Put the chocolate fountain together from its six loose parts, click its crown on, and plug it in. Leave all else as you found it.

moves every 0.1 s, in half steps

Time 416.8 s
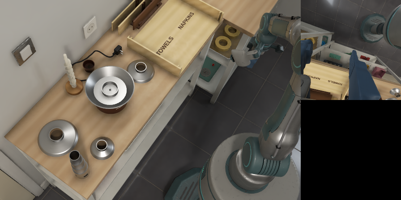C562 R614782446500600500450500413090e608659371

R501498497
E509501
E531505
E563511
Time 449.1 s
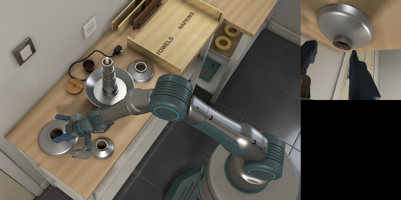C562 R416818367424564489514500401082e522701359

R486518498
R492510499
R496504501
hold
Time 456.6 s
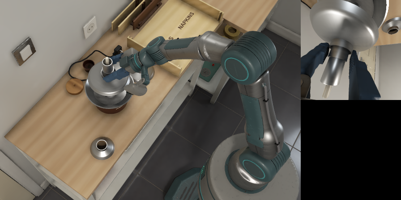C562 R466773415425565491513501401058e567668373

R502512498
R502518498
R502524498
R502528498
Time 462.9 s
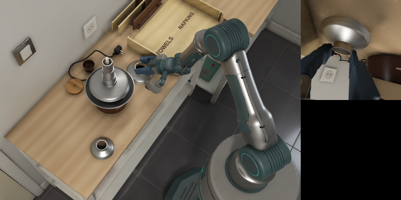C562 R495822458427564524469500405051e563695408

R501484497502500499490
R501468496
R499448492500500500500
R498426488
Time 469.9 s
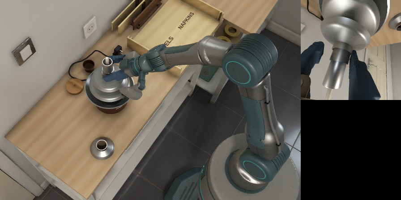C562 R466774417423564503496500400070e567667370

R512486494
R526472493
R542458491
R557452480500496500500
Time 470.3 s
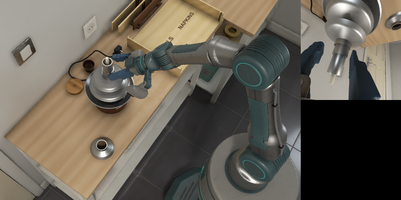C562 R472767415423564503496500400070e573663366

R563456468500492500500
R559478445500486500500
R550502426500480498500
R536524409500474498500
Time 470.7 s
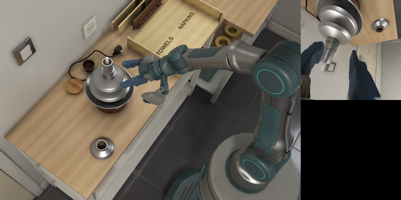C562 R484765403424564494508501400070e583658359

R526540401500470500500
R513556405500470500500
R499566415498470500500
R482578426498468500500
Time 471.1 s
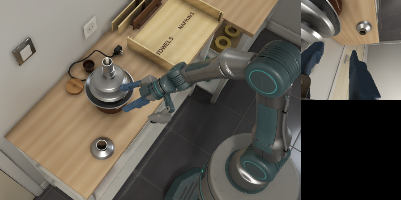C562 R485777384427564478529501404070e578660360

R471586435498468499500
R465590441500470500500
R467588443500470500500
R471584446500472500500
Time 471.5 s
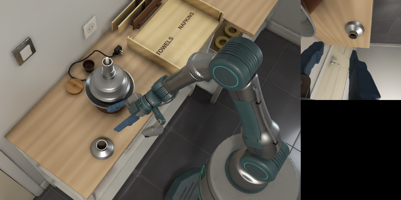C562 R477797371434564462550500414070e559670370

R473576450500476500500
R479558461500480500500
R488538472500486500500
R495518486
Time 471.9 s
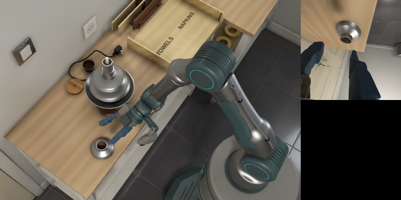C562 R473809364439564453561500421070e546680373

hold
hold
R503498500500500500500
hold
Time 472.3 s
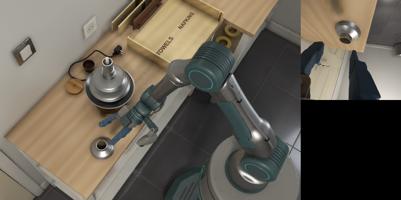C562 R473809364439564453561500421070e546681373

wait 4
R502498501
hold
hold
hold
R496504495
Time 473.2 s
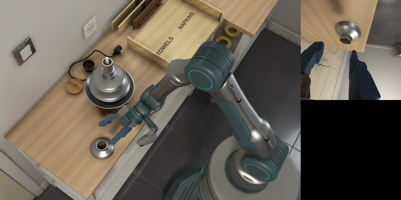C562 R473809364439564453561500421070e546681374

R491514493
R483526489
R477534487
R477536484
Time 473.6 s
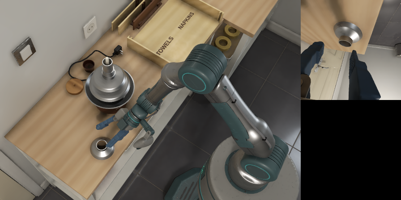C562 R469815362440564453561500421070e541686374

R479534484
R484526488
R487520490
R492512494
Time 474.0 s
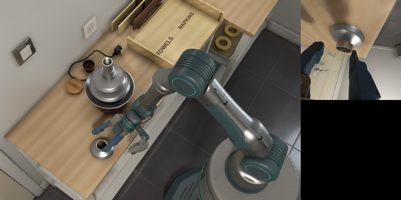C562 R465821360440564453561500421070e535691374

R497506495
R500502497
hold
hold
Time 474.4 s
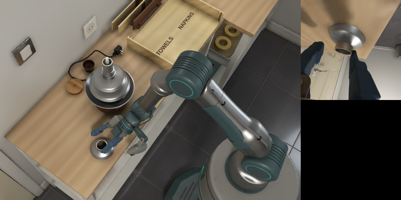C562 R464823359439564453561500421070e534692373

hold
R503496500500500500460
R503496500500500500460
R503498500500500500460
R503498500500500500460
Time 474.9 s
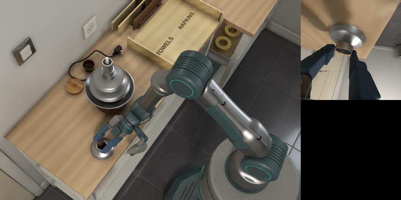C562 R464822359440564453561500421044e534692373

R502498501500500500490
R502498501500500500490
R501494498500500500490
R501486498
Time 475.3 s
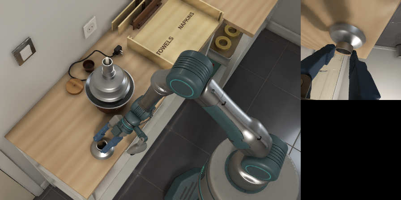C562 R464822359440564453561500421044e534692373

R502468501
R505446506
R509424515
R510410526
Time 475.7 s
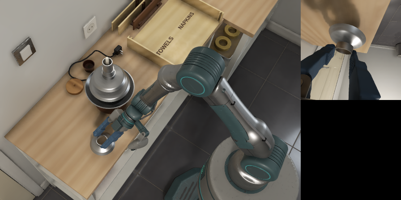C562 R465810361440565453561500421044e540685371

R511402534
R514400541
R516400545
R514402547
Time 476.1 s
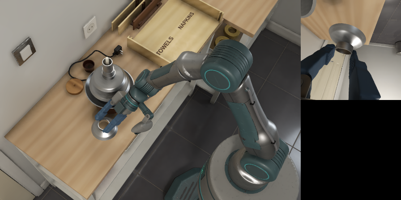C562 R468789370440565453561500421044e554673369

R516402545
R516402545
R516400545
R514400544
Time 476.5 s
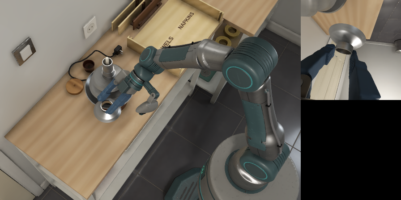C562 R471768381440565453561500421044e567666366

R514402544
R516402545500500503500
R516402545
R514402547
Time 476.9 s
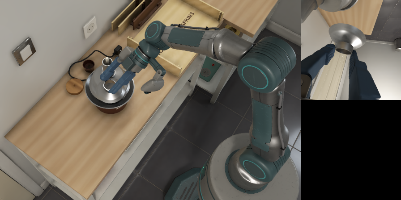C562 R475747391439565454561500421044e575662364

R508412552
R500426558
R490448571
R480472581
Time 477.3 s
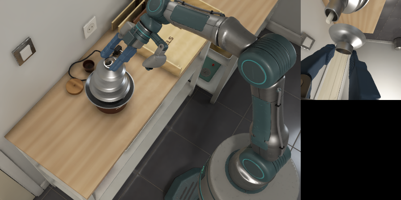C562 R474733405440565453561500421044e576662368

R476496576499500502500
R479518560
R486534537
R493546515
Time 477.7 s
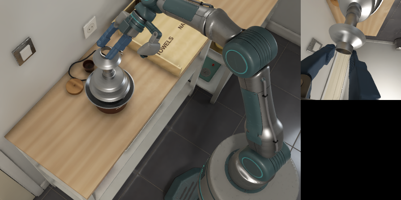C562 R470739417440564453562500421044e569669378

R500546503
R501536498
R501522498
hold
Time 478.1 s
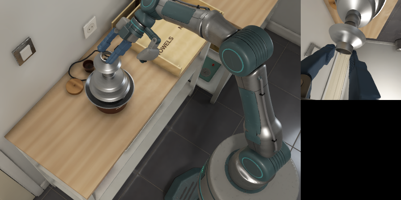C562 R470746417439564453561500421044e568671380

hold
R501496496
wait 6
R501498496
hold
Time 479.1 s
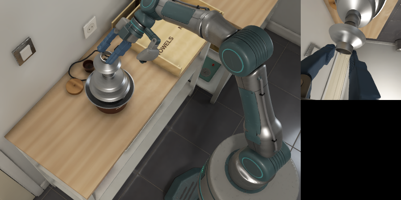C562 R469746417439564453561500421044e567671380

hold
R502496497
hold
R502498497
R502502497
R502506497
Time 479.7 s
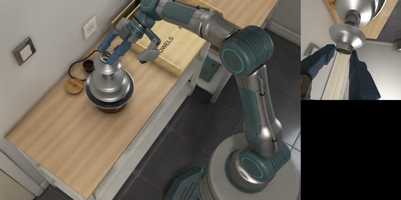C562 R470747417439564453561500421044e568671380

R501508498
R500510497
R501514496
R502516497
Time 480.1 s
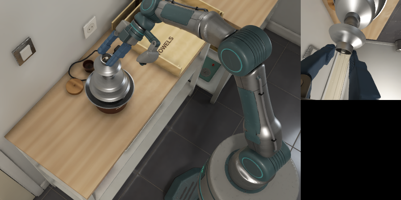C562 R469750417439564453561500421044e567672381

R502516497
R502522497
R502528497
R501530498
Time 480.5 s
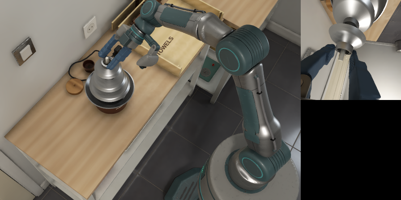C562 R470755417439564453561500421044e566673382

R502530497
R501526496
R501522496
R502514497
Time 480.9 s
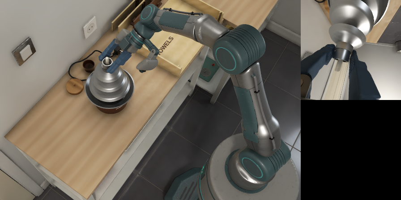C562 R470761417439564453561500421044e564674384

R502506497
hold
hold
R500498497500500500526
hold
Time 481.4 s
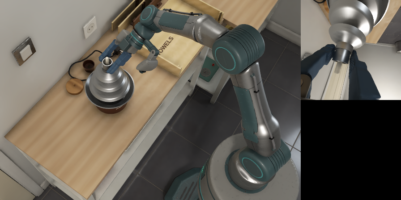C562 R469762417439564453561500421044e564675384

hold
R502498497
R502498497
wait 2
R504494498
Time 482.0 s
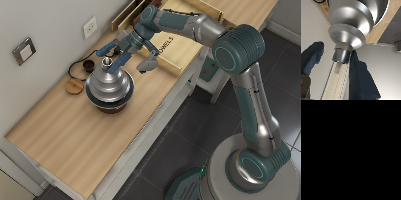C562 R470762417439564453561500421070e564675384

R508490499
R519476505
R530464513
R542452525
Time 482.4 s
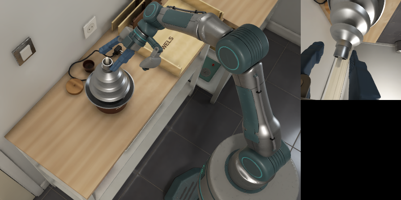C562 R473758419439564453561500421070e567673383

R545446530
R539454525
R526468515
R514482505
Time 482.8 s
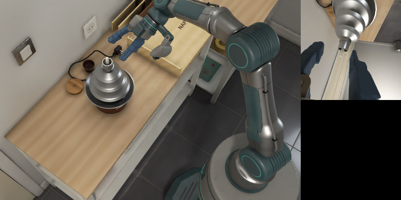C562 R481749424439564453561500421070e572671383

hold
hold
hold
B501497501
